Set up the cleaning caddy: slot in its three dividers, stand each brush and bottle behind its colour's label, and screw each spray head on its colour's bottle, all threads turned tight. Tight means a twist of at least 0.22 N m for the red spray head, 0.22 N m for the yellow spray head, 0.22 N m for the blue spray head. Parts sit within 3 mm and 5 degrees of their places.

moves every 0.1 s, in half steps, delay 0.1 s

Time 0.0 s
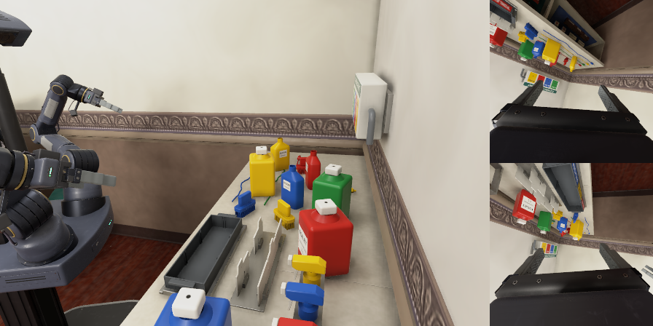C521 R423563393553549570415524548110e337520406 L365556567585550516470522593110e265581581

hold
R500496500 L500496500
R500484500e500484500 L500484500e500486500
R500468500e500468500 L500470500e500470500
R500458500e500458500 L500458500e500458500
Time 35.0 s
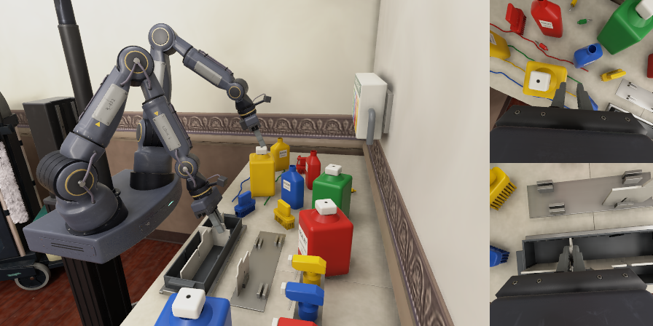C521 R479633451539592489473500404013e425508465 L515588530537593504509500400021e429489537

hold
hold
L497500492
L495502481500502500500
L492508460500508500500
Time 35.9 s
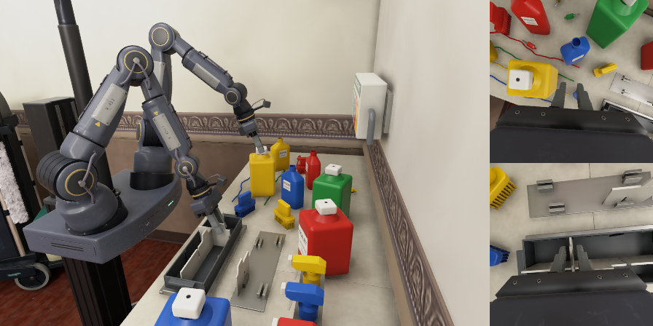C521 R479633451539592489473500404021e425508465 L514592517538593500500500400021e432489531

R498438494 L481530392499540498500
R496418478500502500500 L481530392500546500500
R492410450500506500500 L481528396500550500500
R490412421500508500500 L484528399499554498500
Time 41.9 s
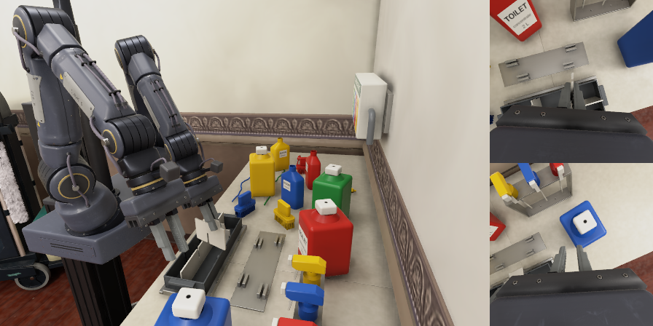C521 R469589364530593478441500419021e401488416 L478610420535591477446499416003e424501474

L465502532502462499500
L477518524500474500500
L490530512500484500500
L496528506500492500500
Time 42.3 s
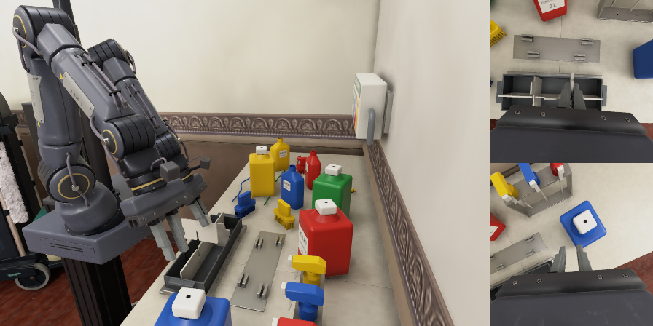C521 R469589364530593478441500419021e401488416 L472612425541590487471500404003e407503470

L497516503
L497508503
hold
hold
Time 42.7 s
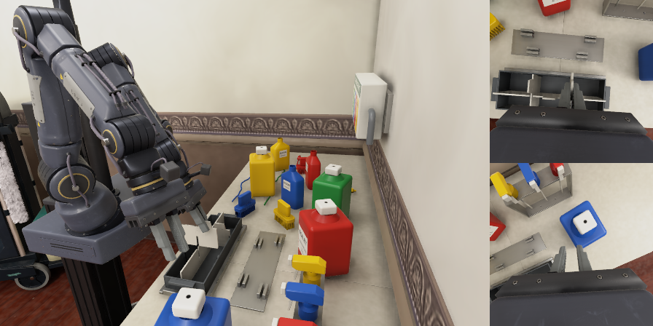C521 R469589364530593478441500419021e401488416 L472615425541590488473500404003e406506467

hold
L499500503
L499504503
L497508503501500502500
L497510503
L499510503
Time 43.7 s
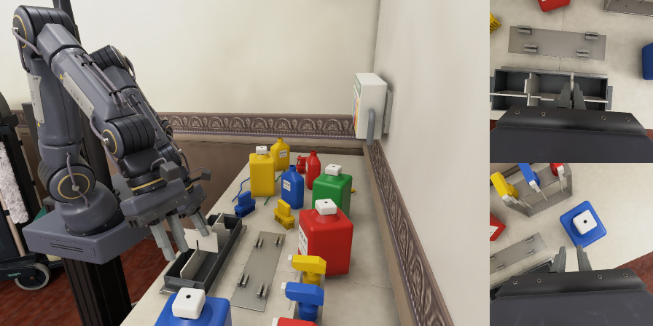C521 R469589364530593478441500419021e401488416 L472619425540591489473500404003e407507465

L499508503
L499510503
L499510503
L499508503
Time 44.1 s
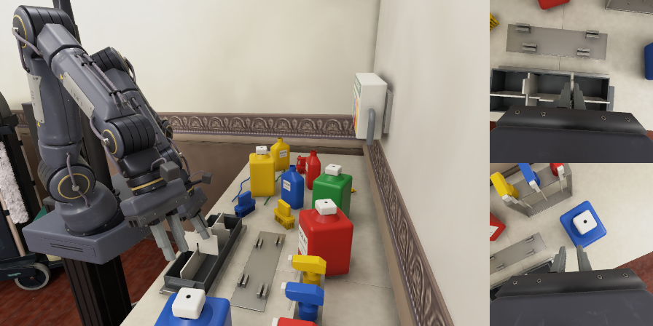C521 R469589364530593478441500419021e401488416 L472621425540591489473500404003e408509463

L499508503
L499510503
L499510503
L499510503
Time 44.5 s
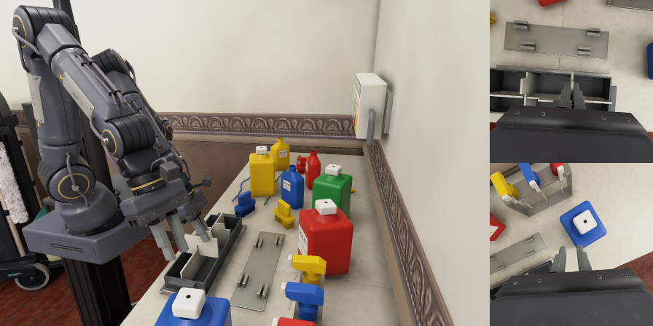C521 R469589364530593478441500419021e401488416 L472623425540591489473500404003e409510462

L499510503
L499510503
L499508503
L499508503
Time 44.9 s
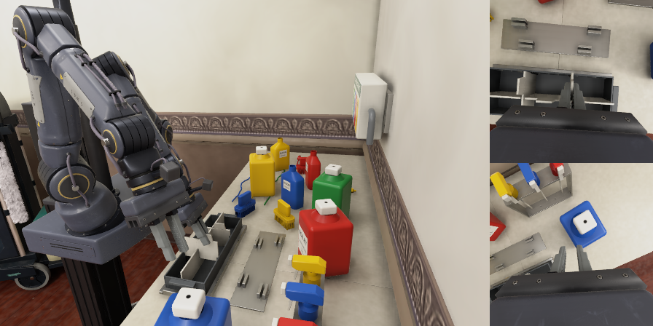C521 R469589364530593478441500419021e401488416 L472626425540591489473500404003e409511461

L499508503
L499510503
L499510503
L499510503
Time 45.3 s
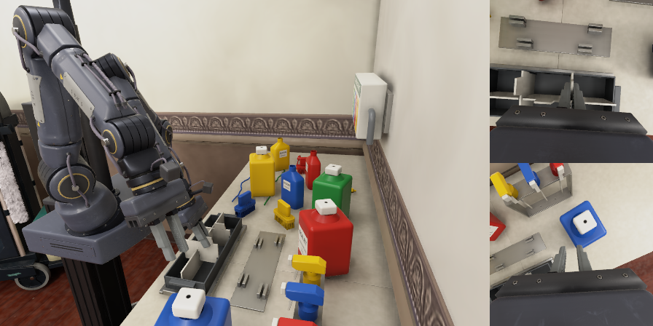C521 R469589364530593478441500419021e401488416 L472628425540591489473500404003e409513459

L499508503
L499510503
L499510503
L499510503
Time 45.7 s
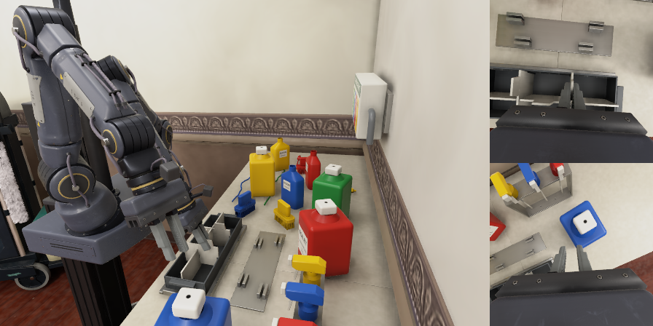C521 R469589364530593478441500419021e401488416 L472631425540591489473500404003e410514458

L499508503
L499508503
L499506503
L499504503
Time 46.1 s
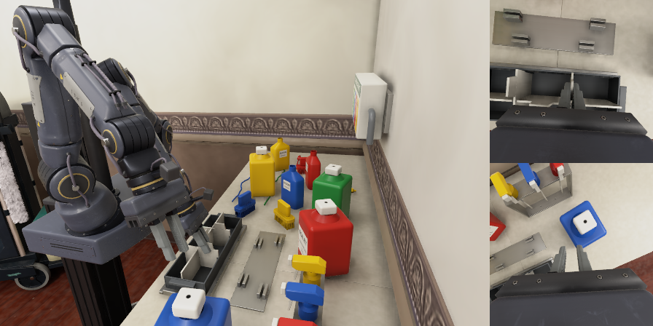C521 R469589364530593478441500419021e401488416 L472633425540591489473500404003e410516456

L499504503
L499504503
L499498503
hold
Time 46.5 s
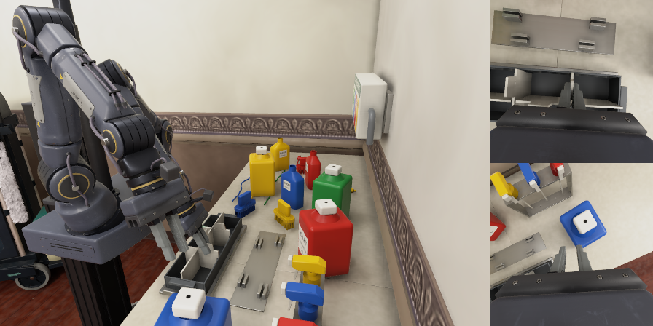C521 R469589364530593478441500419021e401488416 L472634425541591489473500404003e410516456

hold
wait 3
L499500503500500500517
hold
hold
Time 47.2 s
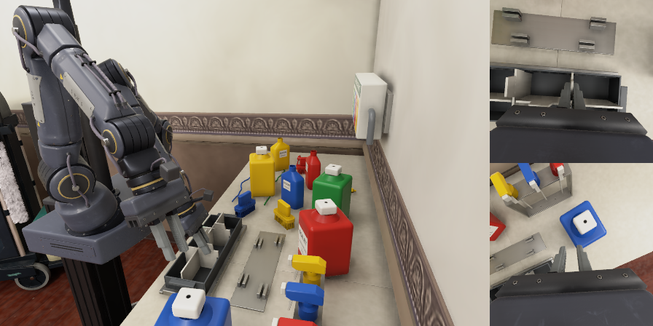C521 R469589364530593478441500419021e401488416 L472633425540591489473500404003e410516456

hold
L501498502
hold
hold
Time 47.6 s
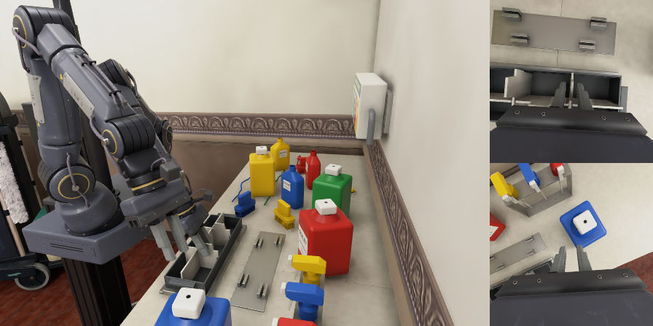C521 R469589364530593478441500419021e401488416 L472634425540591489473500404020e411516456

L499490503
L499476503
L499456503500498500500
L500440506500496500500
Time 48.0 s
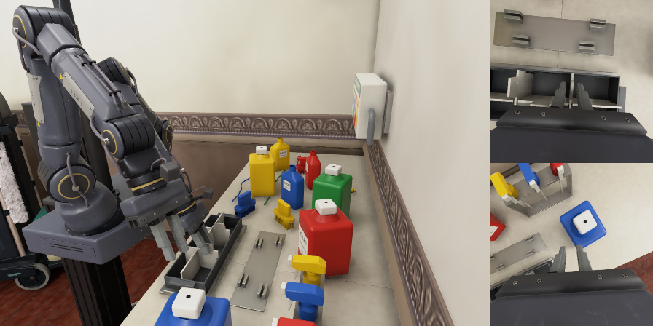C521 R469589364530593478441500419021e401488416 L472631425540591489473500404020e410514457

L505442524500494500500
L514458550500488500532
L524478576500480500500
L533490601501470502500
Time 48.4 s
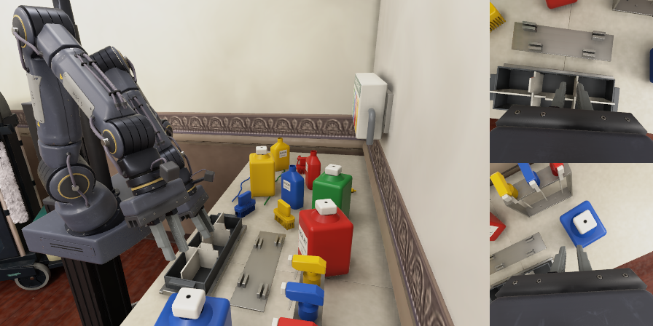C521 R469589364530593478441500419021e401488416 L473620430541591491478500403020e408507465

L534500609499460503500
L531504606499454503500
L529506602501448504500
L527506597500444504500
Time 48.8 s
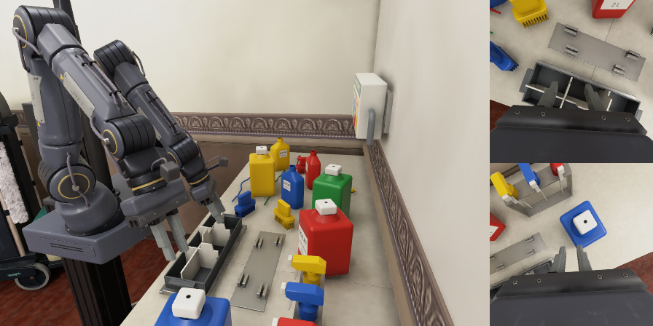C521 R469589364530593478441500419021e401488416 L481620452540592502505500400052e413504468

L526506595499442503500
L526504599499442503500
L526502599499446503500
L529502602499450503500
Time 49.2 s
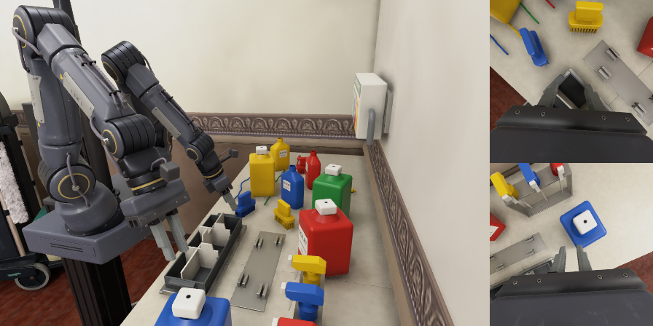C521 R469589364530593478441500419021e401488416 L487621473533593517546500411052e419505467

L531502606499458503500
L529500602499468503500
L524504587500478500500
L517508564500486500500
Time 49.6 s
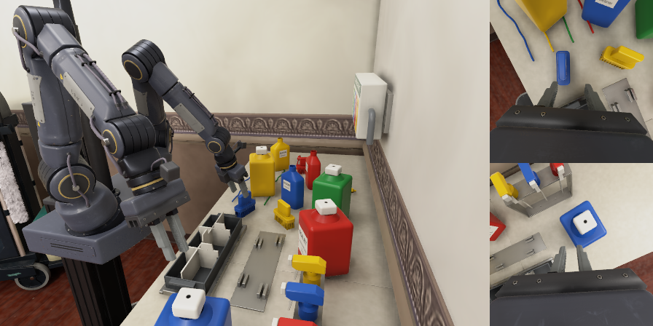C521 R469589364530593478441500419021e401488416 L493622492525594524570500429052e433505471

L509510537500492500500
L504510518
L502506506
L499504503
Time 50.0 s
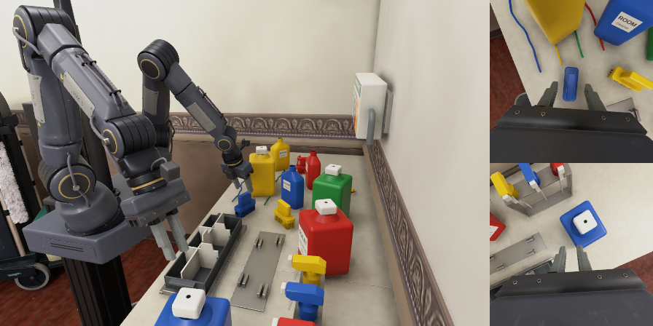C521 R469589364530593478441500419021e401488416 L496624504522594526577500436052e440505474

hold
L498500501
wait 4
L498500501
L498504501
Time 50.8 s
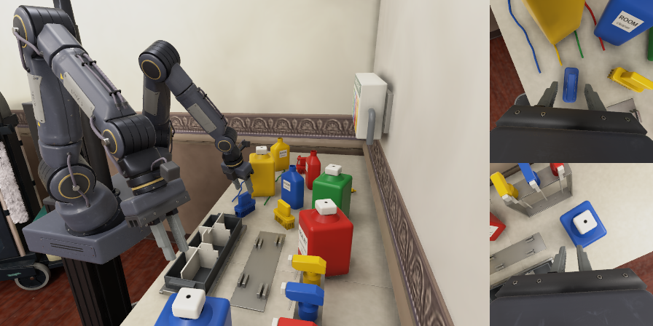C521 R469589364530593478441500419021e401488416 L496625505522594527577500436052e441506474

L496508500
L496510500
L496510500
L497508499497498499500
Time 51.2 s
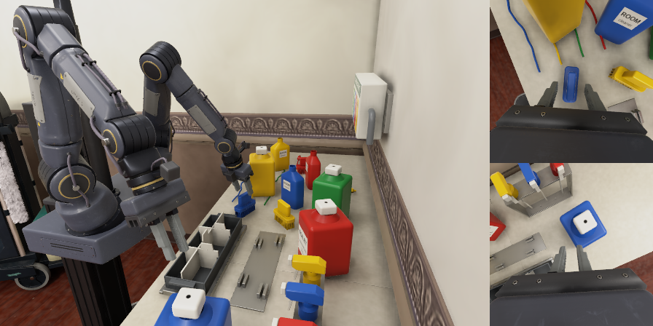C521 R469589364530593478441500419021e401488416 L496626504522594527577500436052e442507473

L497508499
L498510501500500500500
L498510501
L498508501
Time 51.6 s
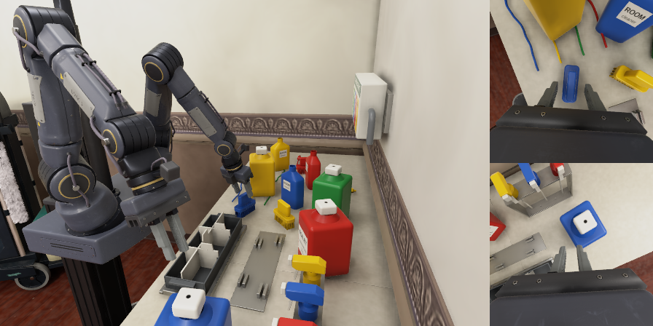C521 R469589364530593478441500419021e401488416 L496629504522594526577500436052e443508473

L498508501
L499510503
L499510503
L498506501
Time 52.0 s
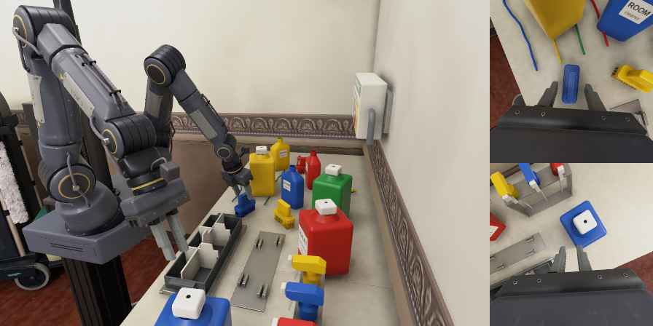C521 R469589364530593478441500419021e401488416 L496631504522594526577500436052e445509472

L498504501
hold
hold
hold
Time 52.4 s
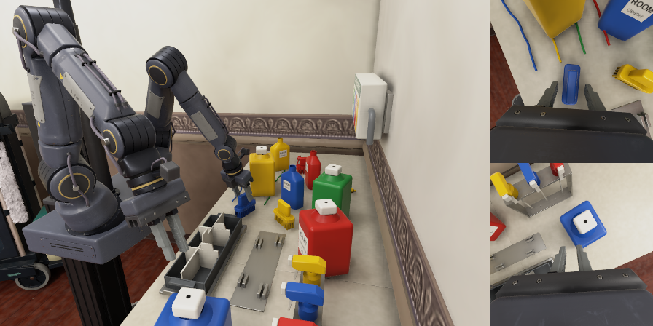C521 R469589364530593478441500419021e401488416 L496632504522594526577500436052e446510472

L498500501500500500460
L499500503500500500460
L499500503500500500460
hold
L498498501
L498498501500500500460
L498498501500500500473
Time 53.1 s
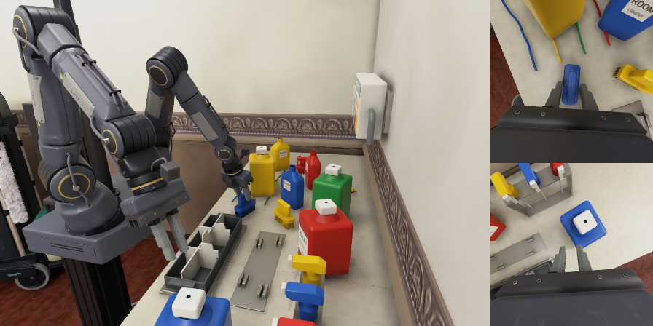C521 R469589364530593478441500419021e401488416 L496632504522594526577500436034e446510472

hold
hold
hold
L499496503
L499484503
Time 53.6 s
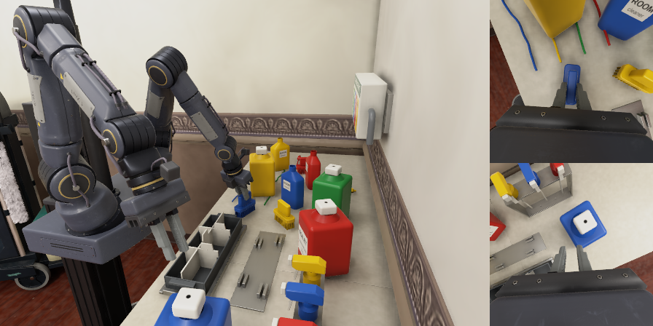C521 R469589364530593478441500419021e401488416 L496632504522594527577500436017e446510472

L498468501
L499450496500504500500
L496440484500512500500
L490440457500522500500
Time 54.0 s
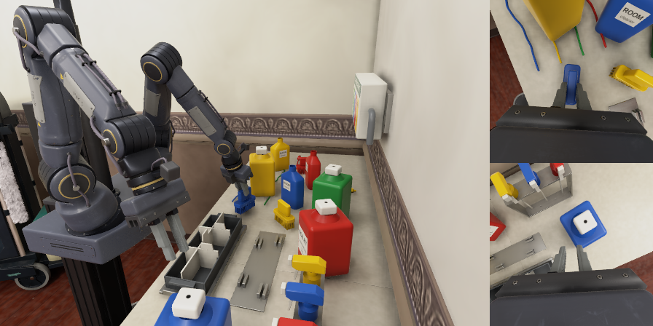C521 R469589364530593478441500419021e401488416 L496626503522594526576500435017e441506474

L485446431500534500500
L480456418500546500500
L476466417500554500500
L472472419500562500500
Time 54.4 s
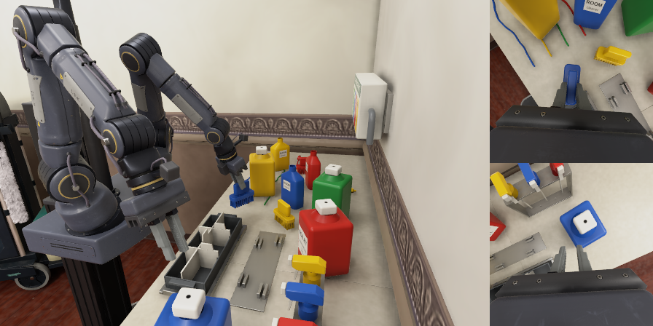C521 R469589364530593478441500419021e401488416 L493614490528594520559500419017e426499477

L471478428498566501500
L469482435498570501500
L467484440500572500500
L464484438500574500500
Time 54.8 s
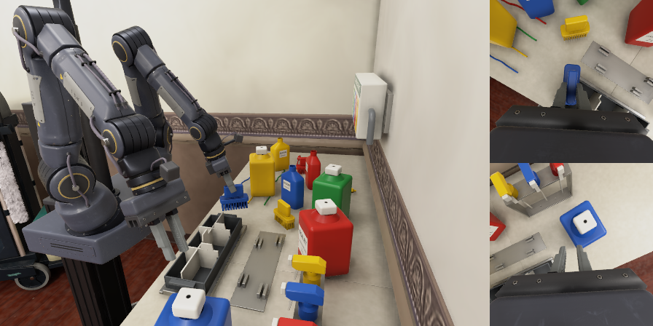C521 R469589364530593478441500419021e401488416 L487609474534594504513500401017e420494486

L463484441498576501500
L464486443498576501500
L463488446500576500500
L461488446500574500500
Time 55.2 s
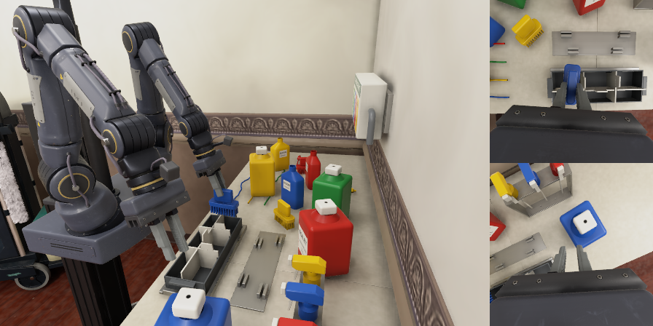C521 R469589364530593478441500419021e401488416 L479606460531594485457500410017e423490499

L458488445498576501500
L458490443498574501500
L457492441500572500500
L456494438501572502500
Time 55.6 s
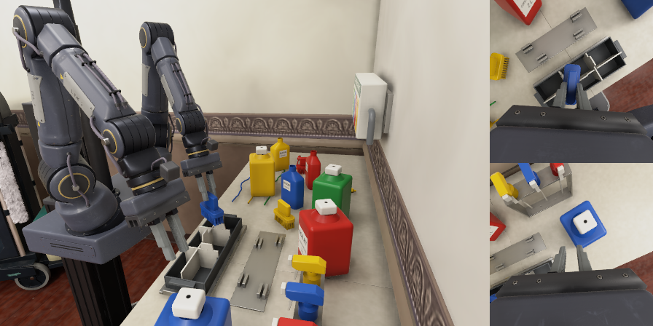C521 R469588364530593478441500419021e401488416 L471604448518594471416500446017e433489508

L454496434501568502500
L453500426498564501500
L453506419498556501500
L456518416498548501500
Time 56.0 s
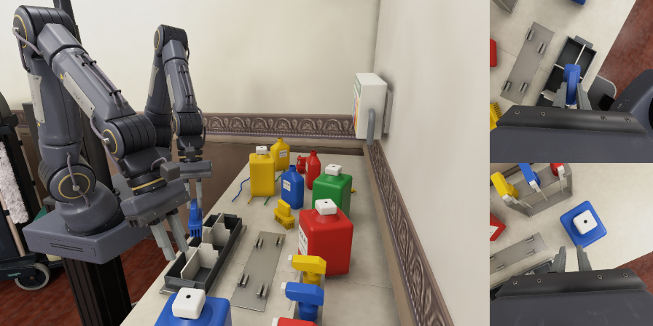C521 R469588364530593478441500419021e401488416 L462604433502594466400500495017e444493506

L467528427500538500500
L478536453500526500500
L487538477498516501500
L496526495
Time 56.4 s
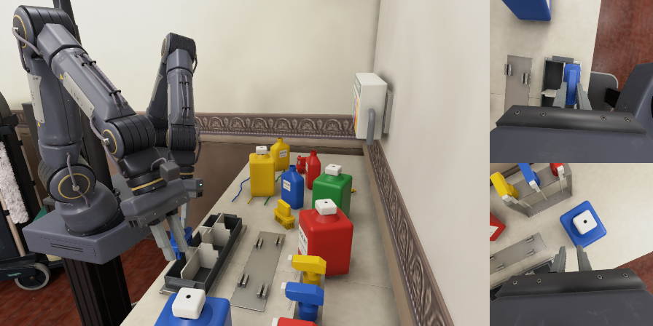C521 R469589364530593478441500419021e401488416 L454610418491594468403499524017e452500493

L499514503
hold
L499502503
L499500503
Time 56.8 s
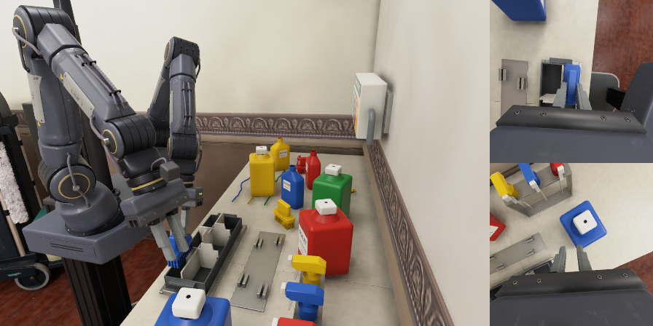C521 R469589364530593478441500419021e401488416 L454614417490594467404499527017e454503490

hold
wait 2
L499504503
L499508503500498500500
L501510502
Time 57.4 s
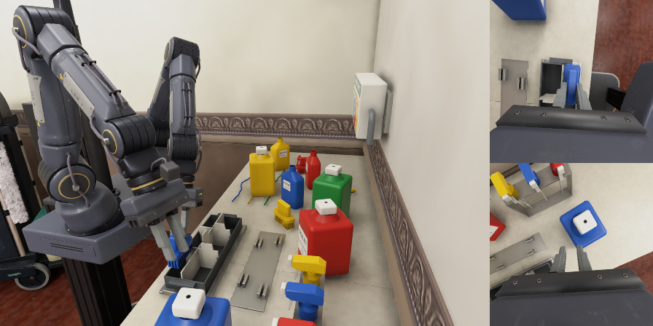C521 R469589364530593478441500419021e401488416 L454614417490594467404499527017e454503490

L499508503
L499508503
L499510503
L499510503
